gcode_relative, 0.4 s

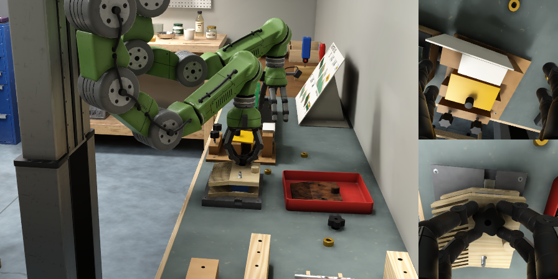R 366 122 88, 0 0 -100, 99 12 0, 20, tips 19 -18 146, 18 17 146, -18 17 146, -18 -16 145. L 443 407 144, 0 0 -100, 32 -95 0, 126, tips 18 74 147, 18 -74 147, -18 -74 147, -18 74 147. Base. Camera 444 -1295 620, -11 94 -32, 99 12 1

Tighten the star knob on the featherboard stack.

T1 G91 G1 X0.0 Y0.1 Z-0.2 A-0.1 B0.0 C9.3 S36.3
T1 M100 (thumb) 0.0 -1.3 0.4
T1 M100 (index) 0.0 2.1 0.2
T1 M100 (middle) 0.0 3.0 0.4
T1 M100 (ring) 0.0 -2.2 0.2
